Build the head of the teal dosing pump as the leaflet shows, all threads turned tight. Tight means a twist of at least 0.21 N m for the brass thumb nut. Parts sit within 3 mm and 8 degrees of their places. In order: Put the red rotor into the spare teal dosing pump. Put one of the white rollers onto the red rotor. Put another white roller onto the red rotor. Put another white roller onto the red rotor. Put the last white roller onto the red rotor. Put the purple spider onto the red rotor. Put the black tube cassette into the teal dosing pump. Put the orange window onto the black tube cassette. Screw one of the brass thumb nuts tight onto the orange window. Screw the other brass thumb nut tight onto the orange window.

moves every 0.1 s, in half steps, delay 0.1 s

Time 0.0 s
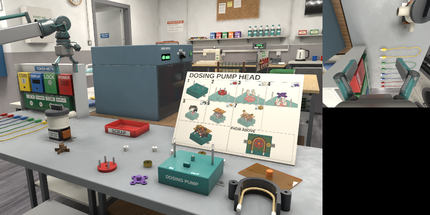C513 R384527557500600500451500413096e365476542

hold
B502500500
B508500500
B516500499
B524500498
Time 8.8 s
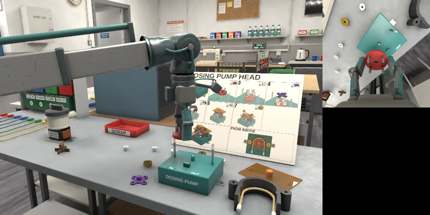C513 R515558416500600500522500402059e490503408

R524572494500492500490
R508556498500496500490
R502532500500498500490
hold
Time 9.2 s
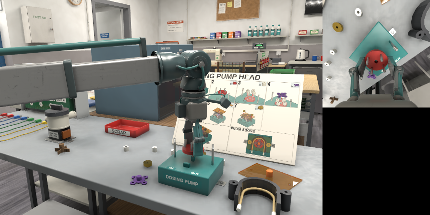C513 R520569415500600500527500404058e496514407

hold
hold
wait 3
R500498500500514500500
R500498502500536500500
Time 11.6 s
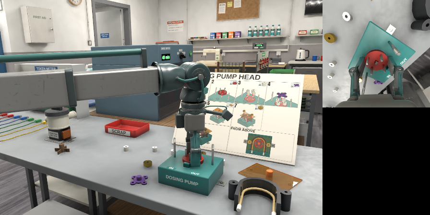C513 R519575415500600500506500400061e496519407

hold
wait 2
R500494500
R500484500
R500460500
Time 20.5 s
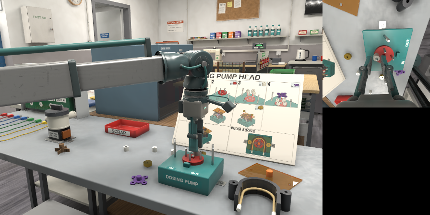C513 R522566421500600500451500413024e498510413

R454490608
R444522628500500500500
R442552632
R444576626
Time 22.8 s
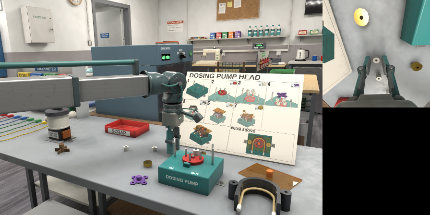C513 R507585455500600500451500413023e486527443

hold
hold
hold
R500492498
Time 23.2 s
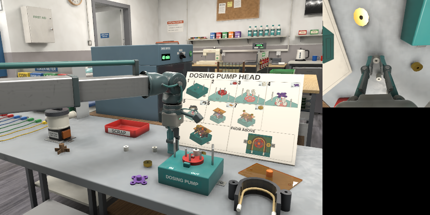C513 R507585455500600500451500413016e486527443

R500478496
R504448484
R508420468
R514398438
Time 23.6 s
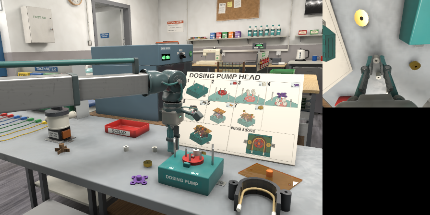C513 R508581454500600500451500413016e486522441

R520390410
R524392388
R528400372
R530426364
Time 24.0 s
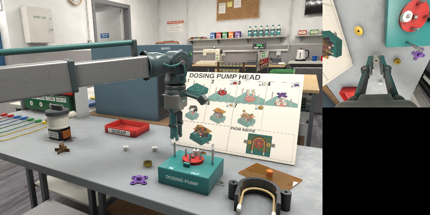C513 R511564440500600500451500413016e489507427

R530454358
R530496366
R526526382
R518540414
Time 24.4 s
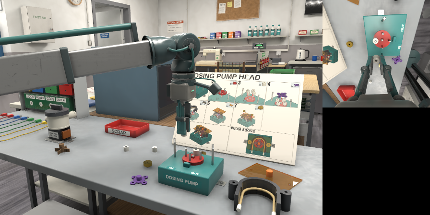C513 R515557419500600501451500413016e492504408

R512536446
R506524474
hold
hold
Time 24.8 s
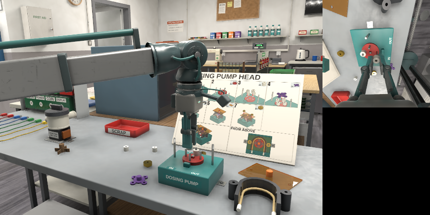C513 R517563410500600500451500413016e493508402

hold
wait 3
R500502500
R500504500
R500508500
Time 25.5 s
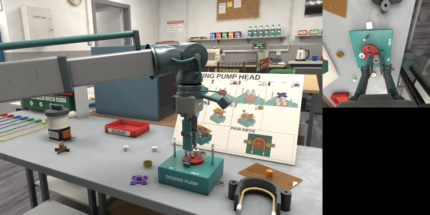C513 R517563410500600500451500413016e493508402

R500510500
R500514500
R500514500
R500514500
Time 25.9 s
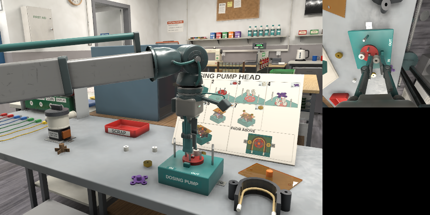C513 R517565410500600500451500413016e493510402

R500514500
R500514500
R500516500
R500516500
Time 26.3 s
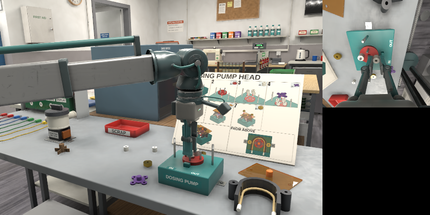C513 R517567410500600500451500413016e493512402

R500516500
R500516500
R500514500
R500512500
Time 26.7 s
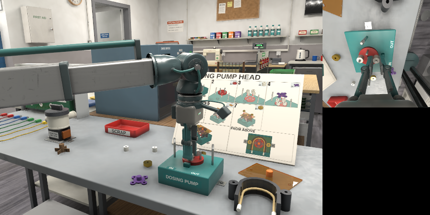C513 R517570410500600500451500413016e493514402

hold
hold
R500504500500500500510
R500504500500500500508
hold
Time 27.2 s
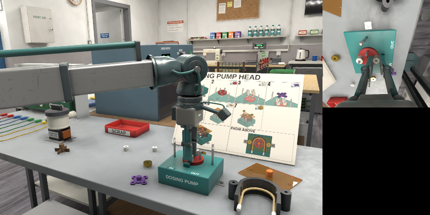C513 R517570410500600500451500413017e493515402

hold
R500500502
R500488502
R498470506
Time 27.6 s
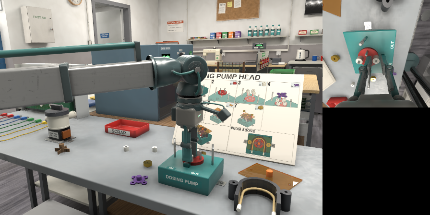C513 R517570410500600500451500413024e493515402

R490438524
R476414548500500500506
R458418586
R442440618
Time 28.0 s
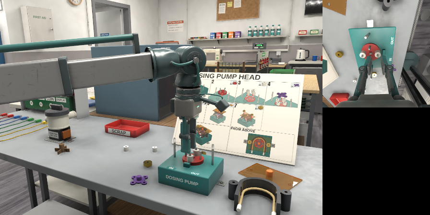C513 R515561414500600500451500413025e491505408

R430476642
R424508652
R424548650
R426580646
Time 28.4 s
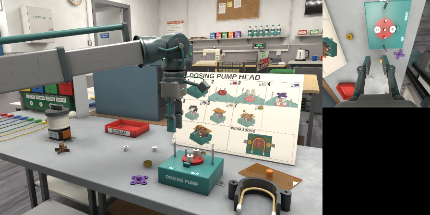C513 R505557436500600500451500413030e481504428

R432602636
R438608622
R454588592
R468562560
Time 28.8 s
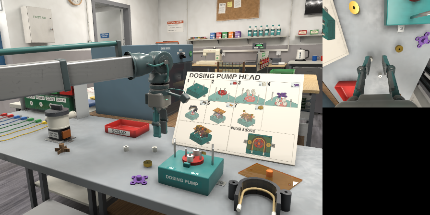C513 R495572457500600500451500413030e473518445

R484534532
hold
hold
hold
